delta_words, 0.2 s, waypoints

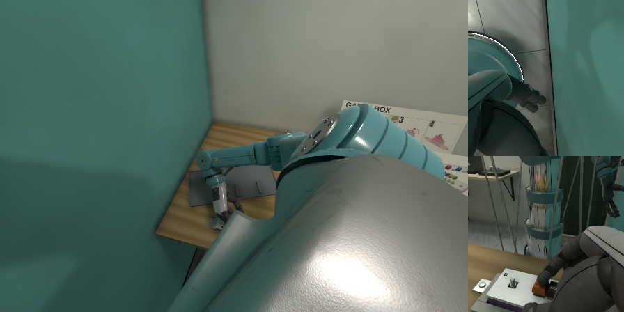R 17 645 302, 61 76 -21, -29 -3 -96, 14, tips 15 25 124, 18 66 124, 7 44 74. L -285 718 -183, -38 23 89, -12 -97 21, 96, tips 15 12 123, 21 -106 124, 4 -106 125. Base. Head -58 48. Camera 696, 0 74 67, 100 0 0

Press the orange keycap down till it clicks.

R right 2 up 4 away 1 tipaway 1 open 1t500499500i497503502m500500500 L up 1 away 2 tipaway 0 B500500500 E501500
